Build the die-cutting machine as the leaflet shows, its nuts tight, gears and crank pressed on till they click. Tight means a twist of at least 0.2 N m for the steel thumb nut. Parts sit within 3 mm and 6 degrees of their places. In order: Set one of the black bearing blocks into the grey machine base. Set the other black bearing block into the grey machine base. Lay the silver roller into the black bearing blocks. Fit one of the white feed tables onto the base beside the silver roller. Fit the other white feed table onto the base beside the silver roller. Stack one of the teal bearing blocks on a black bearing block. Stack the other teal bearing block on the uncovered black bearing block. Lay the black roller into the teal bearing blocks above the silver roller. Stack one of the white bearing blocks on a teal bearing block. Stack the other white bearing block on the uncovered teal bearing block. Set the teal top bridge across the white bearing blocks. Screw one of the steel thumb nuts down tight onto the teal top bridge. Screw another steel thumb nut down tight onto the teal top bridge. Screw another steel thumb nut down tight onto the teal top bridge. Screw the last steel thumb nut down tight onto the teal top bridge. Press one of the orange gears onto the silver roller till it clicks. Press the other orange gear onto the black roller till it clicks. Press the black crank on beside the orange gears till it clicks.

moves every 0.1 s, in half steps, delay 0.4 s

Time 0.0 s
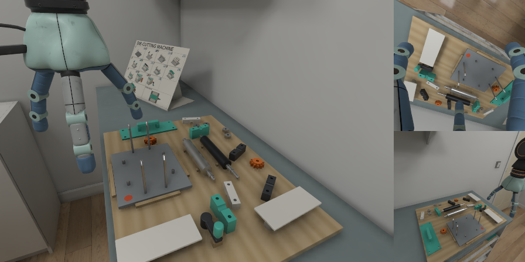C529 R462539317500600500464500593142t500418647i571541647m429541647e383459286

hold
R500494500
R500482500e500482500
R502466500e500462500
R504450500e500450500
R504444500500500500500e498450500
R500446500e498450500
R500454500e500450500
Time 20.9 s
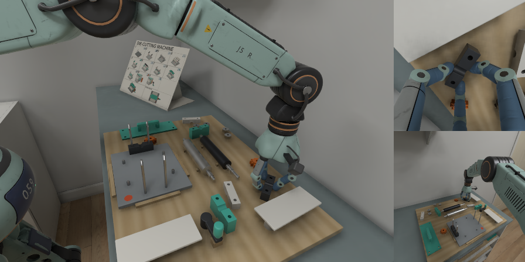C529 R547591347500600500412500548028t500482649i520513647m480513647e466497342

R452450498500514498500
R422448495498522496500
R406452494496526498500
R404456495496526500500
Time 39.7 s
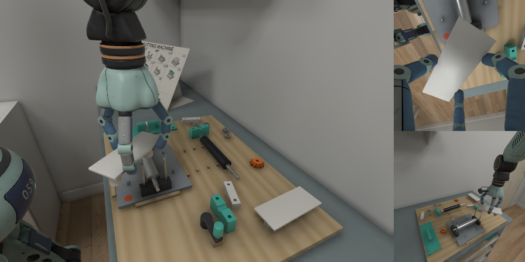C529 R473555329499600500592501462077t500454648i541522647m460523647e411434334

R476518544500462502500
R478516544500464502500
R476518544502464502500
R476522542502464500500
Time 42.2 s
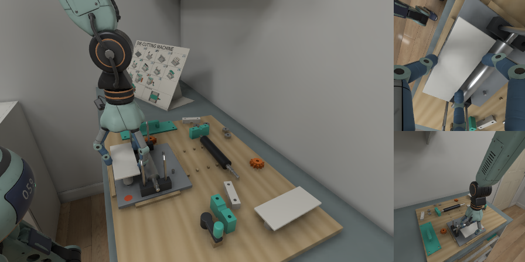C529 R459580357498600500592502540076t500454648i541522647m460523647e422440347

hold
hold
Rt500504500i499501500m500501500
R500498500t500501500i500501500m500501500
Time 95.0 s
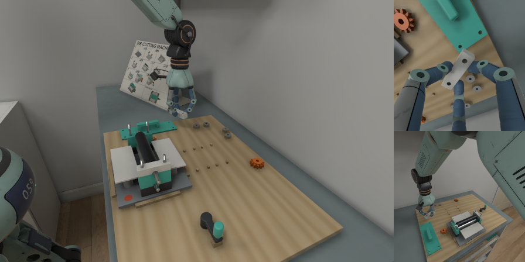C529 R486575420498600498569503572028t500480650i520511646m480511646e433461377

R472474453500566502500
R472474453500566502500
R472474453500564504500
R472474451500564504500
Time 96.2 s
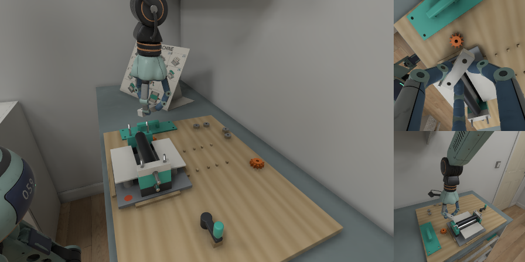C529 R467561390493600506578509438028t500480650i520511646m480511646e416439355

R495504490500514500500
hold
R500500500
R500500500500500500500
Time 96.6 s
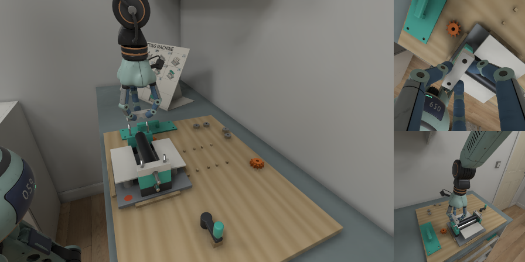C529 R462562381495599510546511412028t500480650i520511646m480511646e412436350

hold
R500504500500500502500
R498508502
R500508502498500502500
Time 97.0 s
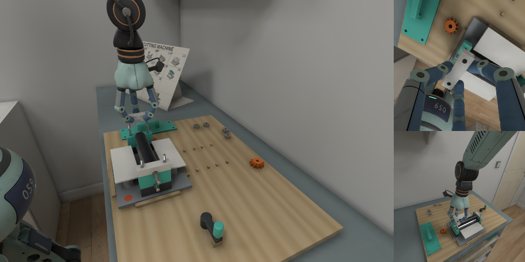C529 R461562380495599510541511409028t500480650i520511646m480511646e411435349

R500506500
R500506500
R500508500
R500510500
R500510500
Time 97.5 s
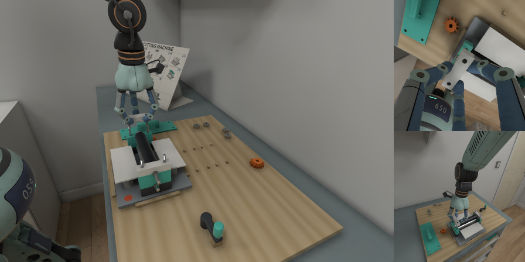C529 R461563380494599510540511409028t500480650i520511646m480511646e412436350

R500506500
hold
hold
R500518500
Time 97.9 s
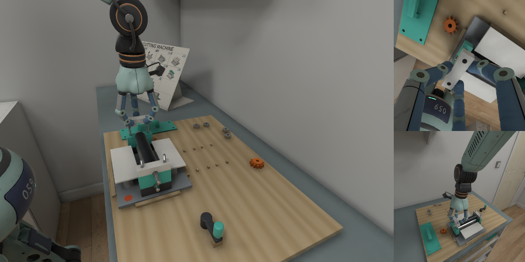C529 R461565380494599509540511409028t500480650i520511646m480511646e414437351

R500536500
R500538500
R500528500
R498516498
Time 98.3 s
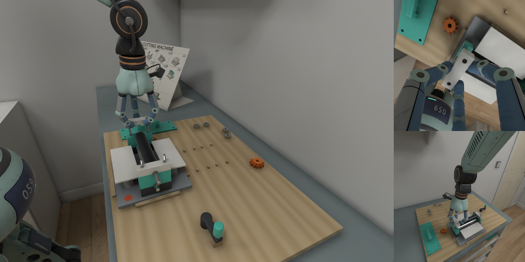C529 R461566380494599509540511409028t500480650i520511646m480511646e414437351

hold
hold
R500500500
Rt500507497i500501500m500501500
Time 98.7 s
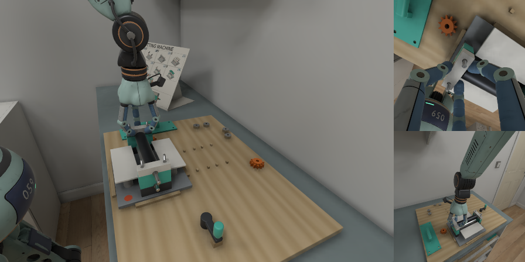C529 R461573380494599509540511409028t500480650i520511646m480511646e419440353

Rt500502499i500501500m500501500
R500498500t500499500i501500500m499500500
Rt500496500i503500500m497500500
R500494500t500495500i505501500m495501500
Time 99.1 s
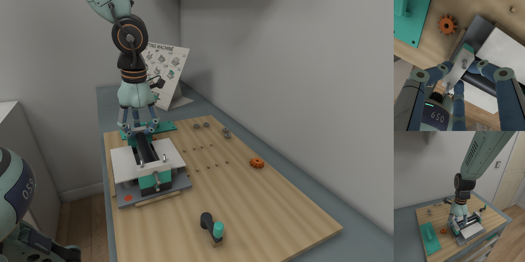C529 R461573380494599509540511409028t500479650i520511646m480511646e419440353

R500474500t500487497i510505500m490505500
R499454506t500492497i506504500m494504500
R497452532498500498500t500497497i501501500m499501500
R497464560496498498500t500502499i497499500m503499500
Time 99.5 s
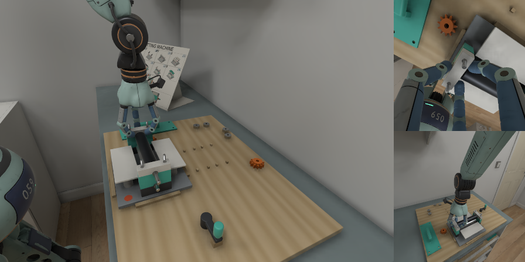C529 R461573380494599509540511409032t500477650i521512646m478512647e419440353

R497500580494498497500t500503500
R496534586494498497500t500502500
R494552586494498495500
R494554584494498495500
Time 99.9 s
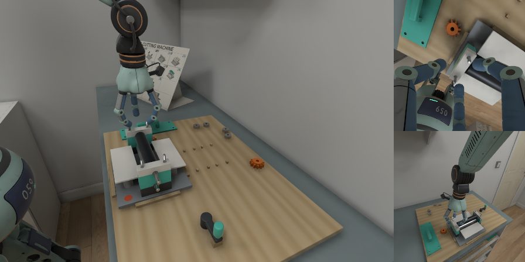C529 R460564384495600508541510409047t500469647i527515646m472516647e414437352

R495554580496498496500
R496548570496498498500
R495534554498500498500
R497524538500500498500
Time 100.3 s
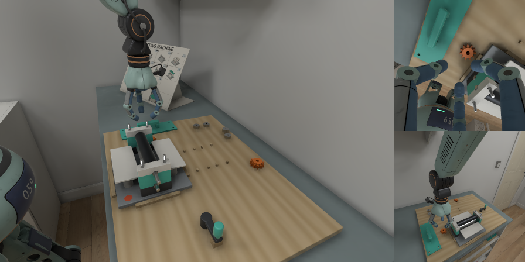C529 R460572402497600503542504409041t500471647i525514646m475514647e417442363

R498512520500500498500
hold
hold
hold
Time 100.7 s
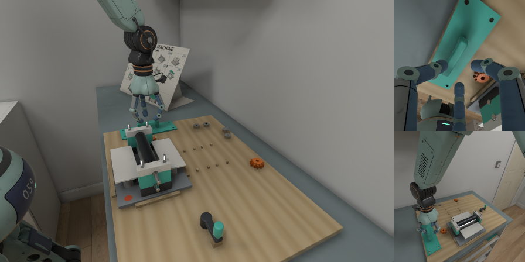C529 R459581416499600500543500410041t500471647i525514646m475514647e421450375

R500514500t500503499i497498499m503498499
R500528500t500509497i490494496m510494496
R500530500t500504499i496498499m505497499
R500522500t500508497i490494496m511494496
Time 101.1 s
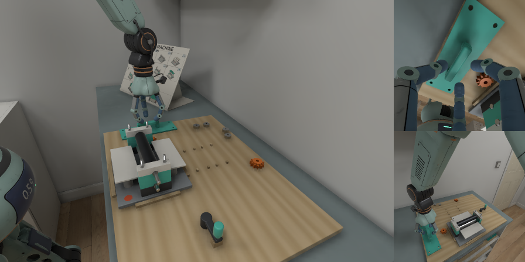C529 R459582417500600500543500410041t500471647i525514646m475514647e422452377

R500512500t500496501i504503502m496503502
Rt500496502m495503502
Rt500494502i508504503m492504503
Ri504502501m496502501
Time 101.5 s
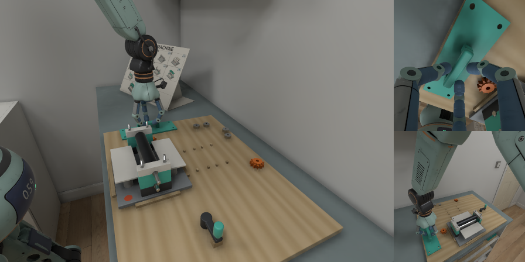C529 R459586417500600500543500410028t500477645i519511644m481511644e424454379

Rt500508501i495497501m505497501
Rm506496500
Rt500510500
Rt500513497
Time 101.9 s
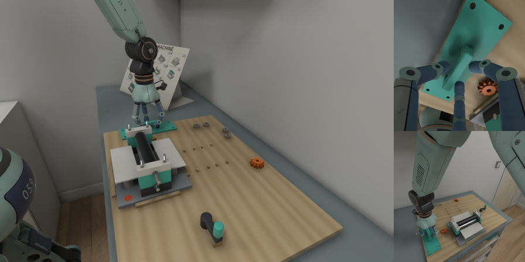C529 R459588417500600500543500410036t500474646i523513646m478513646e424455380

Rt500513497m502499500
Rt500513497i498497499m503497499
Rt500513496i497495498m504495499
Rt500513495i496491497m505491498
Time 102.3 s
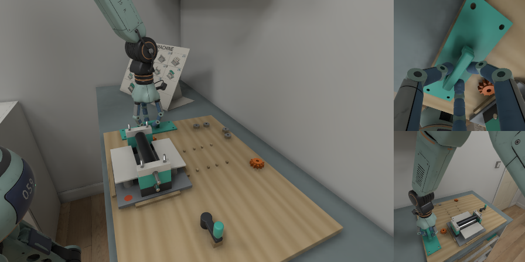C529 R459588417500600500543500410024t500481648i518511647m482510647e424455380

Ri495488496m506488496
Ri494486495m506485495
hold
hold
R500480496500502500500
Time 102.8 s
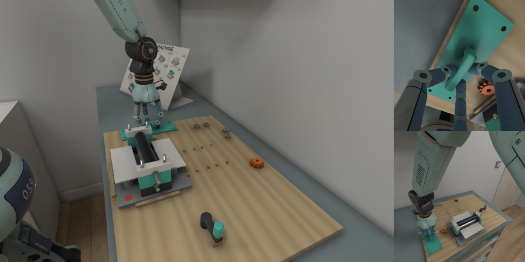C529 R459587417500600500543500410022t500486648i518513647m483513648e424455380

R501456490500508500500
R505434470502524500500
R509424449504540500500
R512424435504550500500
R512426431502556502500
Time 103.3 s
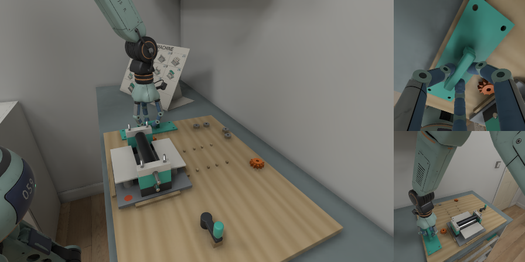C529 R459586417500600500542500409021t500484649i517511647m483510647e424454379

R512428429502558502500
R512434429502558500500
R513458427502558498500
R513480425502558498500
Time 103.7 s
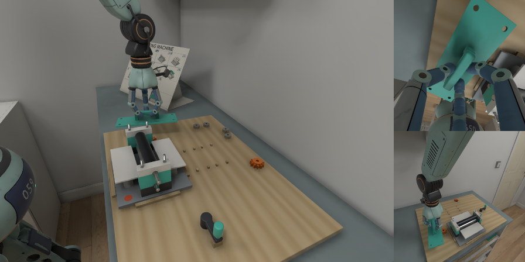C529 R460571407500600503517503402021t500484649i517510647m483510647e418444367

R513494427502560500500
R513498425502560498500
R513500425502560498500
R511500427502560498500
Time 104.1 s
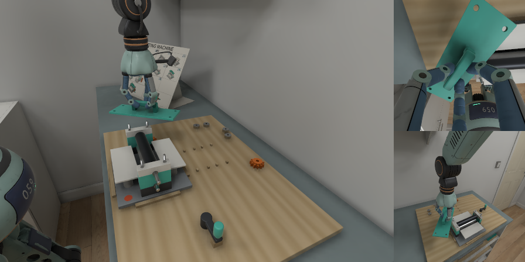C529 R463559394501600505479505402021t500484649i517510647m483510647e410436354

R512500431500556496500
R510500439500548496500
R508504451500538498500
R505506466500528500500
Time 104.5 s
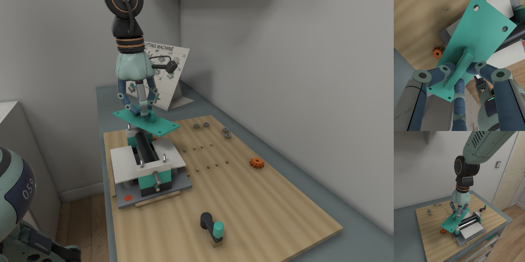C529 R465557376505600506435508425021t500484649i517510647m483510647e407433347

R503504484498514500500
R500500496
hold
hold
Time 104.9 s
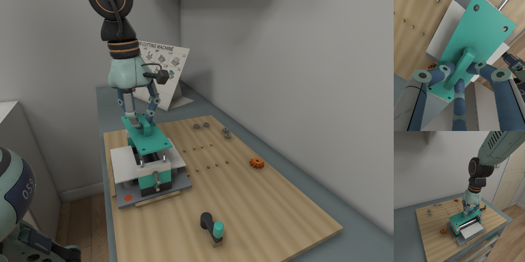C529 R468558363509599505413510451021t500484649i517510647m483510647e405432343

R500500500
R500504500502498500500
R502506502
R502506502
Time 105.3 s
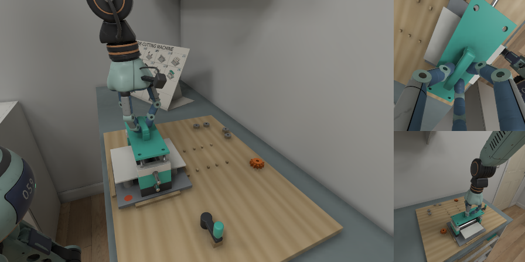C529 R468558360509600504409510460021t500484649i517510647m483510647e406432343

R500506500
R498506500
R500508500
R500510500
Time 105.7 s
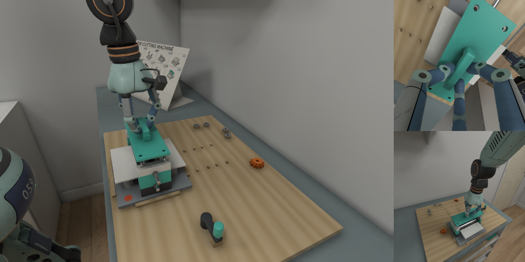C529 R468559361509599505409510459021t500484649i517510647m483510647e406433343

R500510500
R500508500
R500508500
R500508500
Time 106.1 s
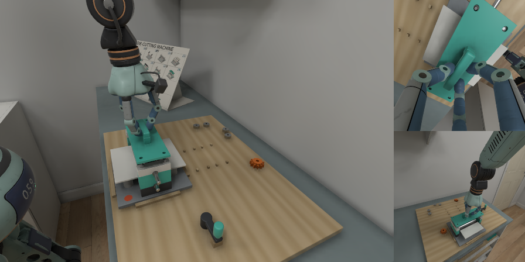C529 R468561361509599505409510459021t500484649i517510647m483510647e408433343

R500508500
R500510500
R500508500
R500504500
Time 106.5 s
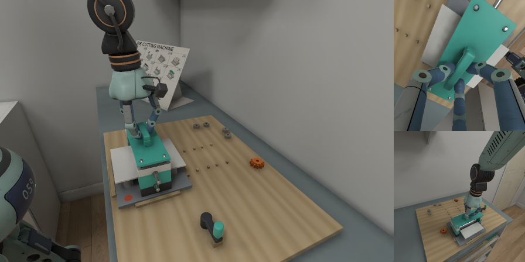C529 R468563361509599505409510459021t500484649i517510647m483510647e409434344

hold
hold
Rt500511496i500499500m500500499
R500498500t500504499i500499500m501500500
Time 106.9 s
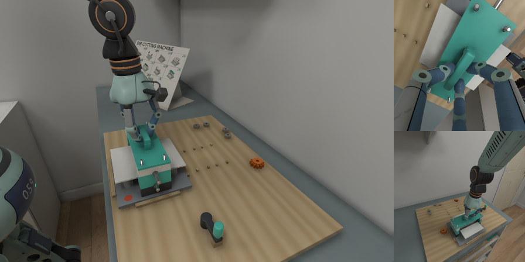C529 R468565361509599505410510459021t500484649i517510647m483510647e411434344

Rt500499500i501500500m499500500
R500494500500498500500t500496500i503500500m497500500
R502472502500496500500t500494499i505501499m495501499
R505452509500490502500t500488497i510504499m491504499
R515462530500464502500t500491497i510504499m493503499
R527486553498436502500t500496498i503501500m499500500
R534508563498424502500t500501499i497498500
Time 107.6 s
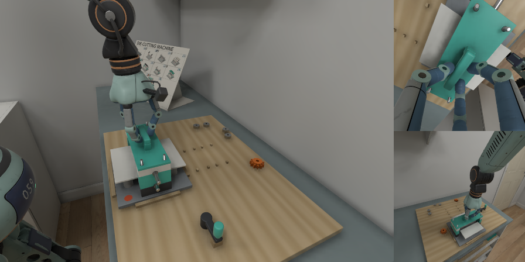C529 R468565361509599505410510458025t500481650i518512647m482512648e411434344

R536518566498422502500t500502500
R534526565498424502500m502499500
R532530563498424502500t500501500
R534532563498422500500
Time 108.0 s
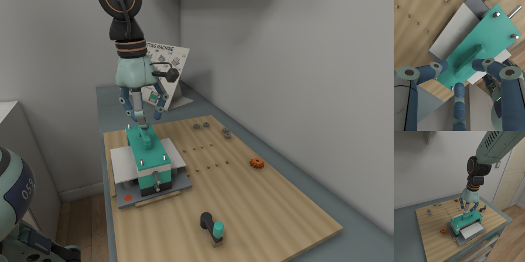C529 R471557367507600506423509436043t500472647i527515646m475515647e409434345

R534532563498422500500
R532534565498422500500
R534534565500422498500
R534534563500424498500
